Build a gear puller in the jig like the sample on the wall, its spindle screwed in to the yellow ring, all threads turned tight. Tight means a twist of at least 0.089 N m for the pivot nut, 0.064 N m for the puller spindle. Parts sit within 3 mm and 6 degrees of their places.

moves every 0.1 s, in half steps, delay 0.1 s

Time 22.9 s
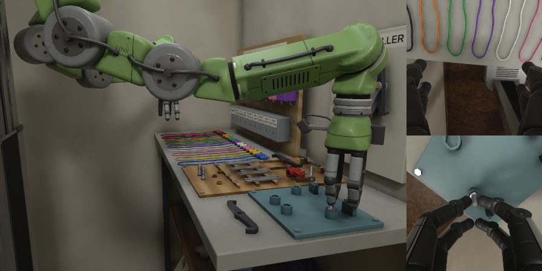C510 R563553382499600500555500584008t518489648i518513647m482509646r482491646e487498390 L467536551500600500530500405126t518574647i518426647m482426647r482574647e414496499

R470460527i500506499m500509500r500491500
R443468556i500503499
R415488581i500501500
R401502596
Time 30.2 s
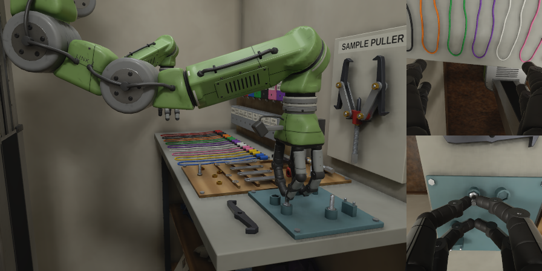C510 R544554391500600500473500596003t518490646i518509646m482506645r482494645e468504394 L467536551500600500530500405126t518574647i518426647m482426647r482574647e414496499

hold
R498498500t500505498i500493497m500494497r500506497
Rt500502499i500497499m500498499r500502499
Rt500499500i500501500m500501500r500499500
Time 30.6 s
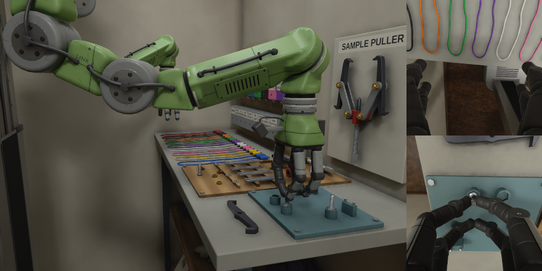C510 R544554391500600500473500596003t518490646i518509646m482506645r482494645e468504394 L467536551500600500530500405126t518574647i518426647m482426647r482574647e414496499

R498498498t500499500i500501500m500501500r500499500
R498496498t500498500i500502500m500502500r500498500
R498492500500498500500t500498500i500502500m500502500r500498500
R501470506500494500500t500495500i500505500m500507500r500493500
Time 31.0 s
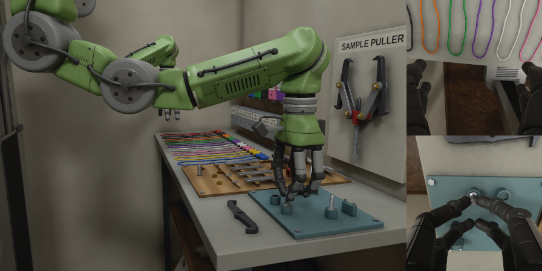C510 R544553391500600500473500596007t518488646i518511647m482508646r482492646e468504394 L467536551500600500530500405126t518574647i518426647m482426647r482574647e414496499

R508450519500488500500t500495500i500506500m500508501r500492501
R526458556500466500500m500507501r500493501
R541482592500442500500m500505501r500495501
R552500616500428500500e554470543
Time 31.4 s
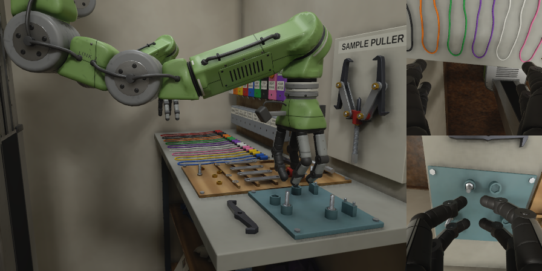C510 R548546399500600500457500590018t518483646i518517647m482516646r482484646e473499397 L467535550500600500530500405126t518574647i518426647m482426647r482574647e414496499

R556506621500424500500
R556508621500422500500
R554510619502422498500
R554508621502424498500
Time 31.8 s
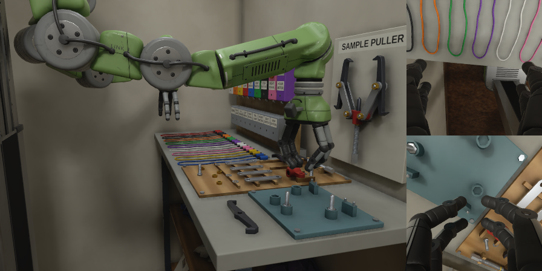C510 R559548423499600499416500555019t518483646i518518647m482518647r482482647e486491408 L467536551500600500530500405126t518574647i518426647m482426647r482574647e414496499

R554508615502426498500
R546510598502438498500
R533514573502452498500
R516510541504474498500
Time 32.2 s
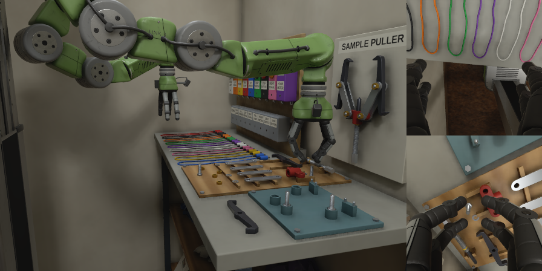C510 R569550446499600499401499510019t518483646i518518647m482518647r482482647e498482420 L467536551500600500530500405126t518574647i518426647m482426647r482574647e414496499

hold
hold
R497498494500500498500
hold
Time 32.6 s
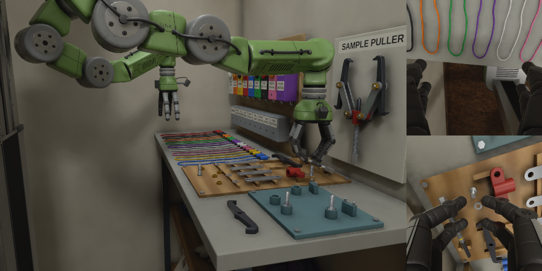C510 R571551449500600500400500502019t518483646i518518647m482518647r482482647e499481421 L467536551500600500530500405126t518574647i518426647m482426647r482574647e414496499

hold
hold
hold
R500510498502502500500
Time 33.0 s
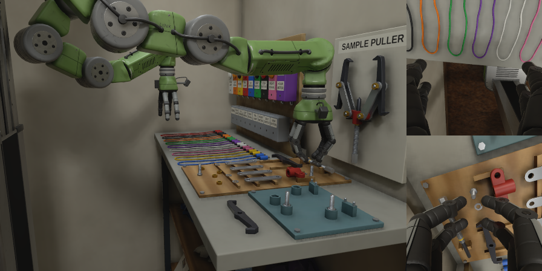C510 R571551449500600500400500502019t518483646i518518647m482518647r482482647e499481421 L467536551500600500530500405126t518574647i518426647m482426647r482574647e414496499

R500520498
R498524498500502500500
R498520500
R498514500
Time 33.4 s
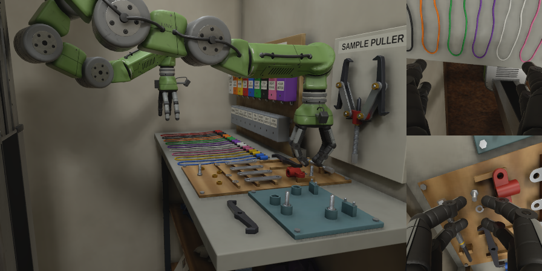C510 R571555449500600500400500503019t518483646i518518647m482518647r482482647e500482421 L467536551500600500530500405126t518574647i518426647m482426647r482574647e414496499

R498508498
R498502498
hold
hold
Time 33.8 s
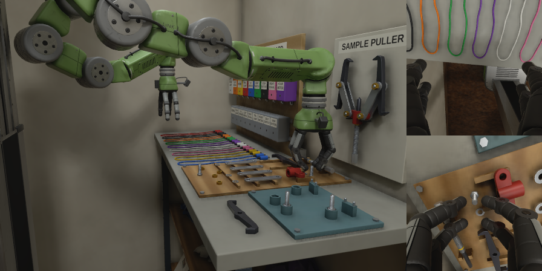C510 R571557449500600500400500503019t518483646i518518647m482518647r482482647e500482421 L467536551500600500530500405126t518574647i518426647m482426647r482574647e414496499

Rt500504500i500495500m500495500r500505500
hold
Rt500504500i500495500m500494500r500506500
Rt500504500i500495500m500494500r500506500
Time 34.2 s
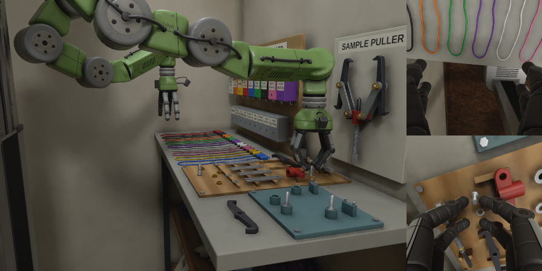C510 R571557449500600500400500503011t518486646i518513647m482513647r482487647e500482421 L467536551500600500530500405126t518574647i518426647m482426647r482574647e414496499

Rt500504500i500495500m500494500r500506500
Rt500504501i500495500m500494500r500506500
Rt501500500i500499499m500497499
Rt500503498i500494497m500495497r500505497
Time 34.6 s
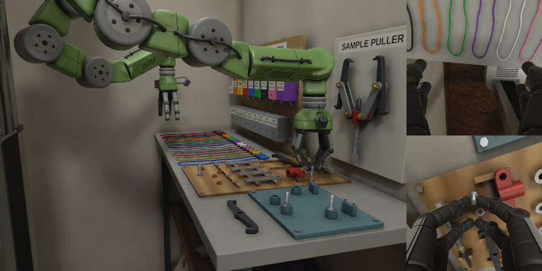C510 R571557449500600500400500503005t519489647i518510647m482507647r482493647e500482421 L467536551500600500530500405126t518574647i518426647m482426647r482574647e414496499

Rt500507496i500489495m500491495r500509495
hold
R495482494r500508496
R491456489500498500500
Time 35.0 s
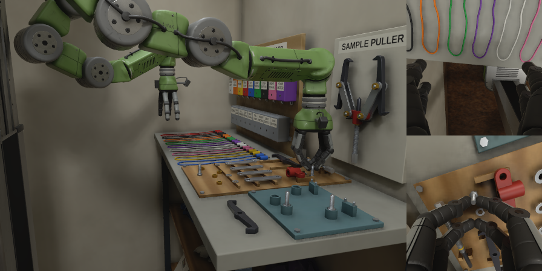C510 R571556449500600500400500503003t519490646i518509646m482506646r482494646e500483421 L467536551500600500530500405126t518574647i518426647m482426647r482574647e414496499

R474446464500492500500
R449460429500482500500
R430478398500474502500
R422488385500470502500
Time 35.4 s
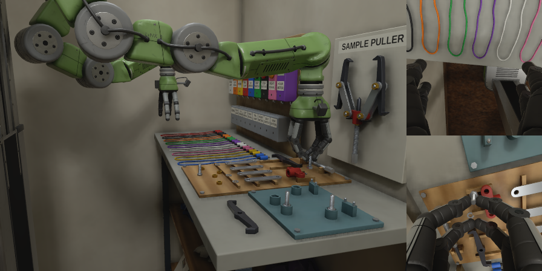C510 R563548437501600500400501492003t519490646i518509646m482506646r482494646e489488413 L467536551500600500530500405126t518574647i518426647m482426647r482574647e414496499

R430502396500472502500
R446520421498478502500
R467524451498486502500
R486516479
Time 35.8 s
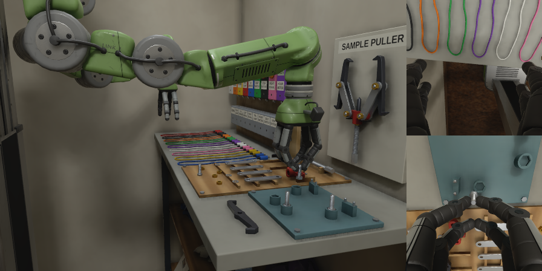C510 R552550420500600501403501477003t519490646i518509646m482506646r482494646e476494404 L467535550500600500530500405126t518574647i518426647m482426647r482574647e414496499

hold
hold
R496498498
hold
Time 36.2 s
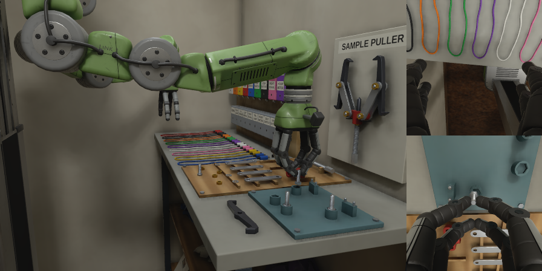C510 R551551419500600500403500476003t519490646i518509646m482506646r482494646e476494404 L467536551500600500530500405126t518574647i518426647m482426647r482574647e414496499

hold
hold
R496502500502494500500
R494506501502490498500e492498497 Le502502502
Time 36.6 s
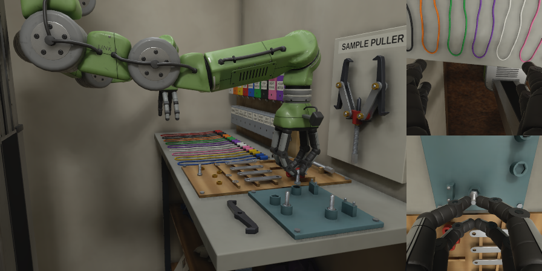C510 R551551419500600501403500475003t519490646i518509646m482506646r482494646e476494404 L467536551500600500530500405126t518574647i518426647m482426647r482574647e414496499

R494510499
R496510498
R498510498502500500500
R498506498
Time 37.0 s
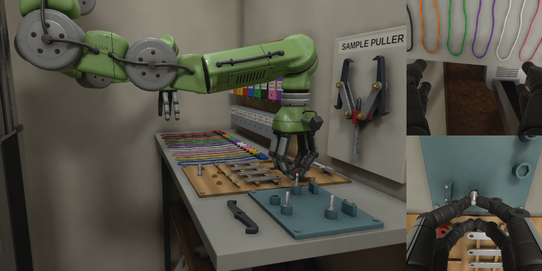C510 R551553419501600501404501472003t519490646i518509646m482506646r482494646e475495403 L467536551500600500530500405126t518574647i518426647m482426647r482574647e414496499

hold
hold
hold
Rt500503499i500495498m500496498r500504498
R500498500t500501500i500499500m500499500r500501500
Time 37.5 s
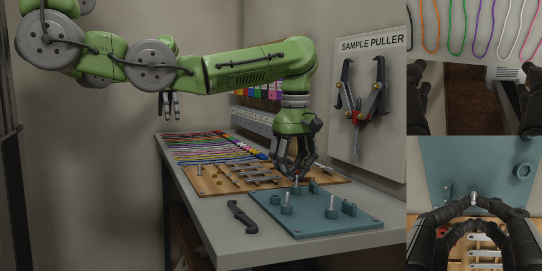C510 R550554419501600502404501472003t519490646i518509646m482506646r482494646e474495403 L467536551500600500530500405126t518574647i518426647m482426647r482574647e414496499

Rt500499500i500501500m500501500r500499500
Rt500498500i500502500m500502500r500498500
R498498498t500498500i500502500m500502500r500498500
R496492498t500497500i500503500m500503500r500497500
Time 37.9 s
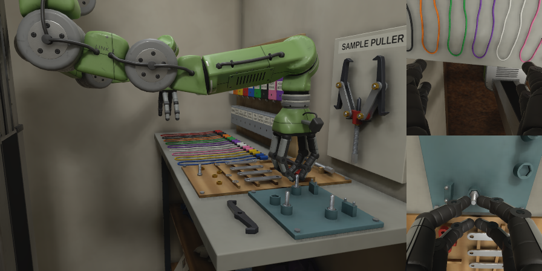C510 R551554419501600502404501472007t519488646i518511647m482508646r482492646e475495403 L467536551500600500530500405126t518574647i518426647m482426647r482574647e414496499

R492470503500504500500t500494500i500506500m500508500r500491500
R485452510500512500500t500496500m500508500
R455460531500538500500t500497500i500504500m500507501
R421480554498568502500r500497501
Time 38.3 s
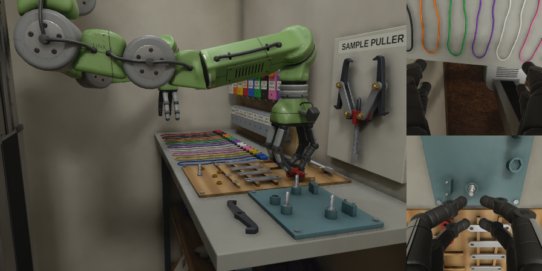C510 R547547422501600502401502483018t519483646i518517647m482516646r482484646e471494404 L467536551500600500530500405126t518574647i518426647m482426647r482574647e414496499

R398498568498584502500
R393506573500590502500r500499500
R393512573500592502500
R395512573500592504500
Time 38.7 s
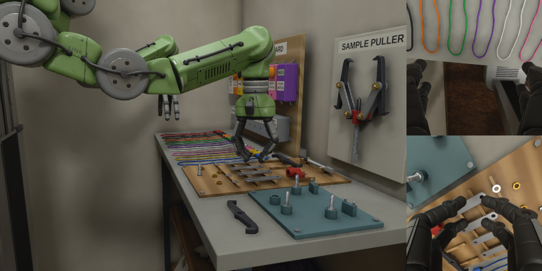C510 R526547437502600500410501544019t519482646i518518647m482518647r482483646e456500405 L467536551500600500530500405126t518574647i518426647m482426647r482574647e414496499

R394514571500592504500
R398514568500588502500
R413516557500574502500
R436518542500554502500
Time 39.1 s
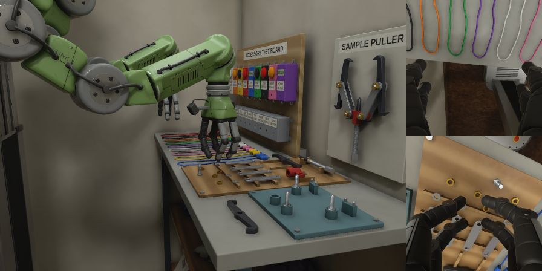C510 R506550450501600499451501587019t519482646i518518647m482518647r482482646e446507405 L467536551500600500530500405126t518574647i518426647m482426647r482574647e414496499

R464512524502530502500
hold
hold
R498500498500500502500
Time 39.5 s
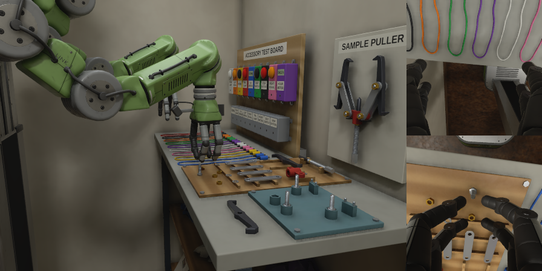C510 R502551453501600500463500593019t519482646i518518647m482518647r482482646e445508405 L467536551500600500530500405126t518574647i518426647m482426647r482574647e414496499

R498500498
hold
R498502498
R500510498
R500518498
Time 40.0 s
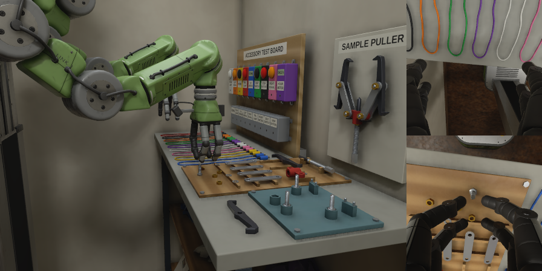C510 R502552453500600500463500593019t519482646i518518647m482518647r482482646e445509405 L467536551500600500530500405126t518574647i518426647m482426647r482574647e414496499

R500522498500498500500
R500520498
R500514498
R498508498
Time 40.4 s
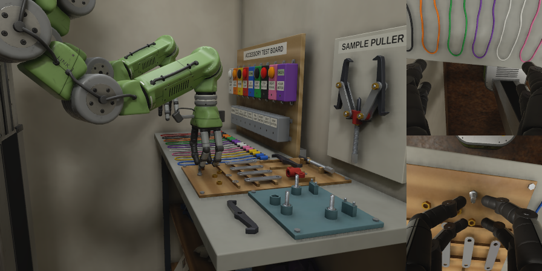C510 R502556453500600500462500592019t519482646i518518647m482518647r482482646e445511404 L467536551500600500530500405126t518574647i518426647m482426647r482574647e414496499

hold
hold
hold
Rt500504500i500495500m500495500r500504500
R500500498
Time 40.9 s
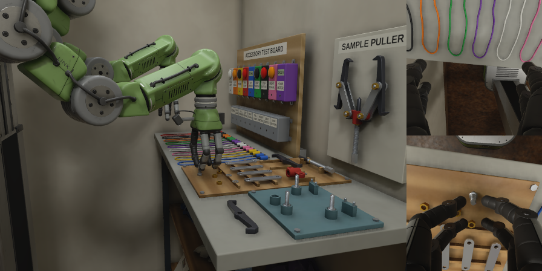C510 R502557453500600500462500593019t519482646i518518647m482518647r482483646e445511404 L467536551500600500530500405126t518574647i518426647m482426647r482574647e414496499

Rt500504500i500495500m500494500r500504500
Rt500504500i500495500m500494500r500504500
Rt500504500i500495500m500494500r500504500
Rt500504500i500495500m500494500r500504500
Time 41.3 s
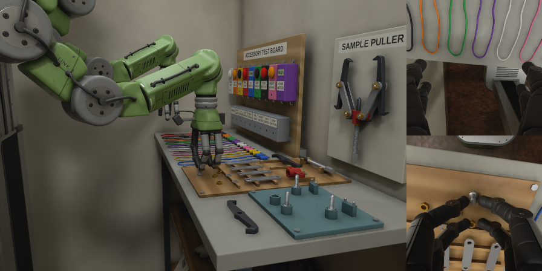C510 R502557453500600500462500593007t519488646i518511647m482510647r482488646e445511404 L467536551500600500530500405126t518574647i518426647m482426647r482574647e414496499

Rt500499500i500497500m500494500r500504500
Rt500499500i500500499r500504500
Ri500500499r500504500
Rt500501500i500498499m500497499r500501500
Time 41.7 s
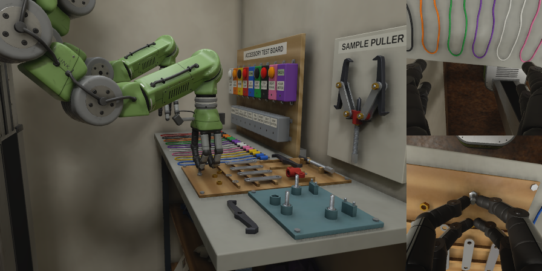C510 R502557453500600500462500593006t519488647i518510647m482505647r482491647e445511404 L467536551500600500530500405126t518574647i518426647m482426647r482574647e414496499

Rt500505498i500492497m500492496r500506497
Rt500508497i500488495m500488494r500510495
R505492489i500489496
R516478474500502500500
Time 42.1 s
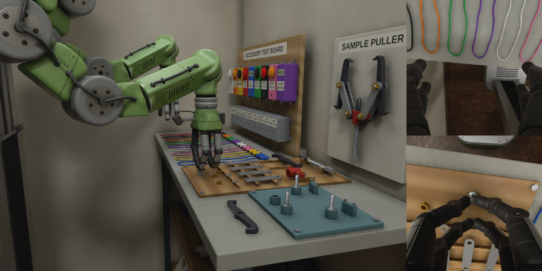C510 R502557453500600500462500592003t519489646i518508646m482504647r482492646e445511404 L467536551500600500530500405126t518574647i518426647m482426647r482574647e414496499

R535472450500504500500
R557476424500508500500
R573482404500508500500
R578484396500508500500
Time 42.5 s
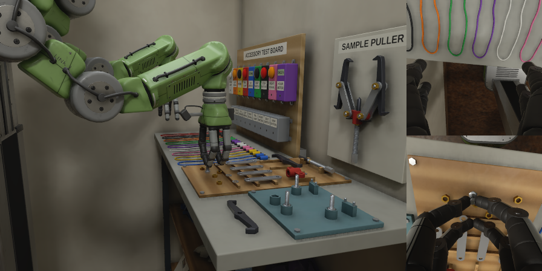C510 R511552441500600500466500594003t519489646i518508646m482504647r482492646e448508403 L467536551500600500530500405126t518574647i518426647m482426647r482574647e414496499

R578484396500508500500
R580484396498510498500
R578484398498508498500
R578484398498508498500
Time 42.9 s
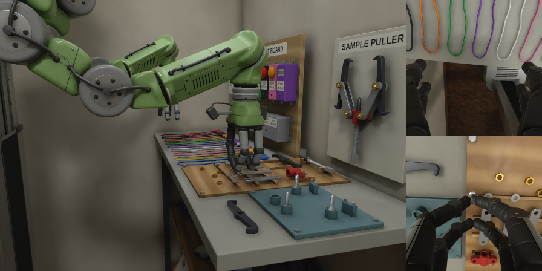C510 R528549420499600500472499596003t519489646i518508646m482504647r482492646e457505401 L467536551500600500530500405126t518574647i518426647m482426647r482574647e414496499

R567494409498508498500
R551512431498506500500
R530518459
R512510483
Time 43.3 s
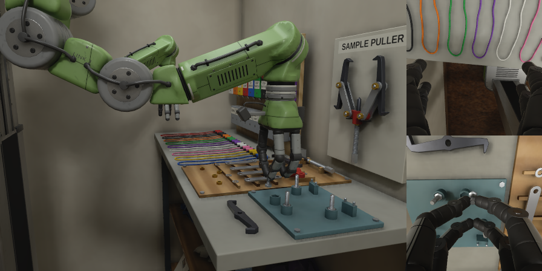C510 R541550404498600500476499597003t519489646i518508646m482504647r482492646e467503398 L467536551500600500530500405126t518574647i518426647m482426647r482574647e414496499

hold
hold
R498498500500500498500
hold
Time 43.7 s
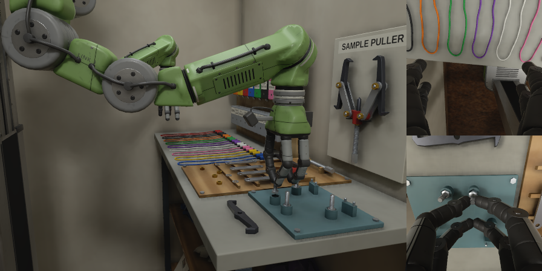C510 R541551403499600500476500597003t519489646i518508646m482504647r482492646e467504397 L467536551500600500530500405126t518574647i518426647m482426647r482574647e414496499

hold
R498504500500500498500
R498506502500498498500
R498510502
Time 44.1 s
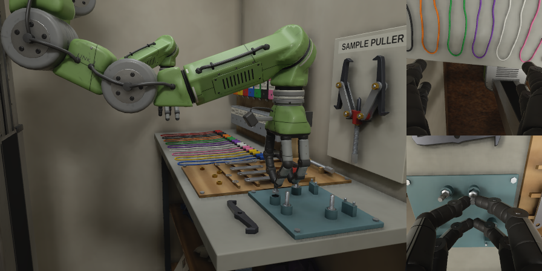C510 R542551403500600500476500597003t519489646i518508646m482504647r482492646e466504398 L467536551500600500530500405126t518574647i518426647m482426647r482574647e414496499

R498508500
R498508498
R498506498
hold
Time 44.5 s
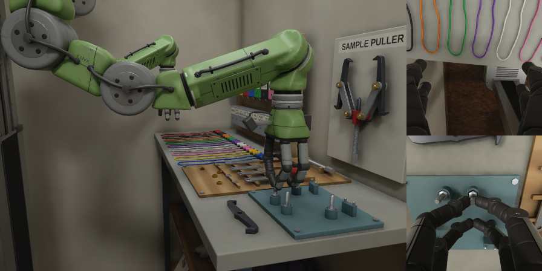C510 R542553403500600500475500597003t519489646i518508646m482504647r482492646e466505398 L467536551500600500530500405126t518574647i518426647m482426647r482574647e414496499

R498500500
R498500500
hold
Rt500505498i500492497m500492496r500507497
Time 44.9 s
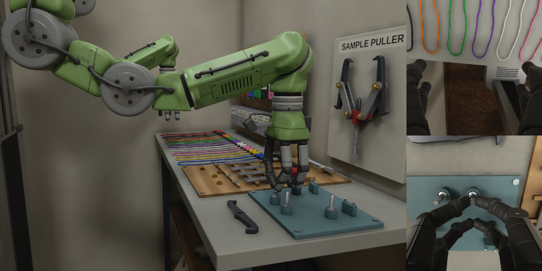C510 R542554403500600500475500597003t519489646i518508646m482504647r482492646e466505398 L467536551500600500530500405126t518574647i518426647m482426647r482574647e414496499

R498498498t500502499i500497499m500497499r500502499
Rt500499500i500501500m500501500r500499500
Rt500499500i500501500r500499500
R500498500t500498500i500502500m500502500r500499500
R498496500t500498500i500502500m500502500r500498500
R498492500t500495500i500506500m500507500r500494500
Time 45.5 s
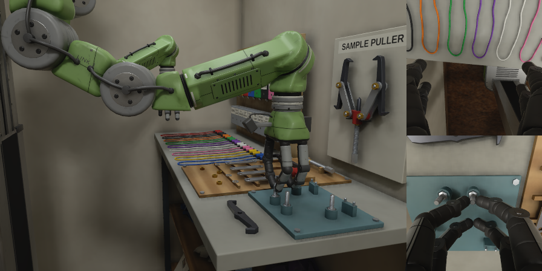C510 R542553403500600500475500597007t519487647i518510647m482506647r482490647e466505398 L467536551500600500530500405126t518574647i518426647m482426647r482574647e414496499

R496472504t500490500i500511500m500516500r500488500
R494454517i500511500m500515500r500489500
R483470554t500496500
R471500593500502500500
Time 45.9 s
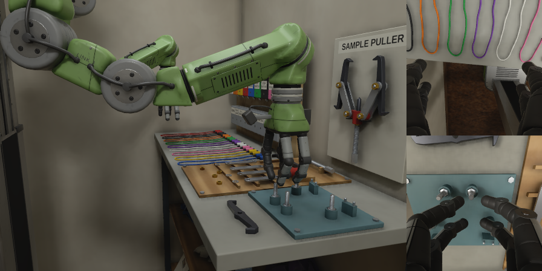C510 R541547405501600500475500597027t519477647i518521647m482520647r482479647e466503399 L467536551500600500530500405126t518574647i518426647m482426647r482574647e414496499

R465522614
R467528614500502500500r500499500
R473532593
R479530568502502500500
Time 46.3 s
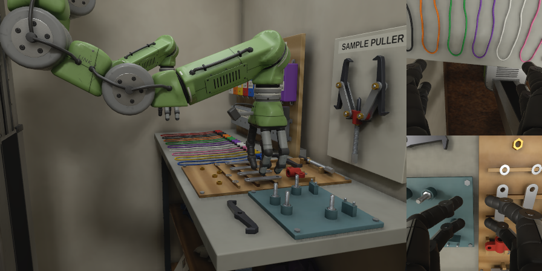C510 R535552428500600499476501597029t519477647i518523647m482523647r482477647e463507405 L467536551500600500530500405126t518574647i518426647m482426647r482574647e414496499

R487518535
R495506511
hold
hold
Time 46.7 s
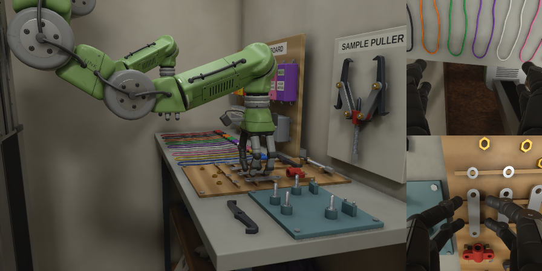C510 R533555435501600499477501597029t519477647i518523647m482523647r482477647e462508407 L467536551500600500530500405126t518574647i518426647m482426647r482574647e414496499

R500510498
R500520498502500502500
R498524498
R498520498
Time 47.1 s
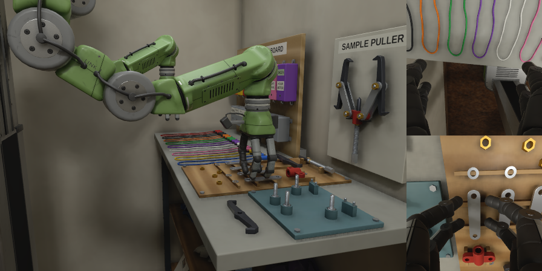C510 R533558435500600500477500597029t519477647i518523647m482523647r482477647e462509406 L467536551500600500530500405126t518574647i518426647m482426647r482574647e414496499

R498514498
R498508498
hold
R500500500
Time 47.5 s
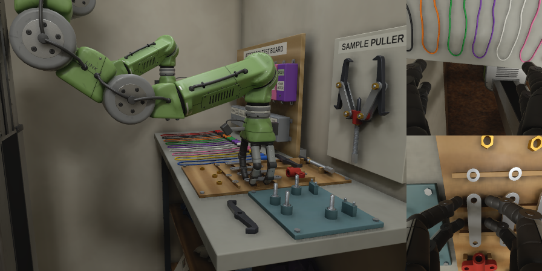C510 R533561435500600501477499597029t519477647i518523647m482523647r482477647e462510406 L467536551500600500530500405126t518574647i518426647m482426647r482574647e414496499

hold
hold
R498500498t500503500i500497500m500496500r500503500
Rt500505500i500494500m500494500r500505500
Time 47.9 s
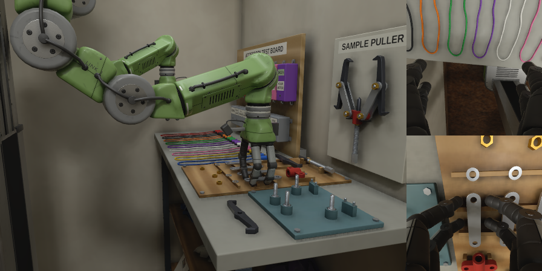C510 R533561435500600501477499597029t519477647i518523647m482523647r482477647e462510406 L467536551500600500530500405126t518574647i518426647m482426647r482574647e414496499

Rt500505500m500494500r500505500
Rt500505500i500494500m500494500r500505500
Rt500505500i500494500m500494500r500505500
Rt500501500i500497500m500499500r500505500
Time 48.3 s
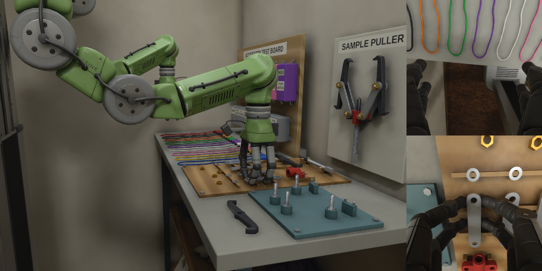C510 R533561435500600501477499597017t519483647i518517647m482516647r482482647e462510406 L467536551500600500530500405126t518574647i518426647m482426647r482574647e414496499

Rt500503498i500495497m500494497r500505498
Rt500507497i500490495m500489495r500510496
R498496498t500510496i500486494m500485494r500513494
R498474498i500487495
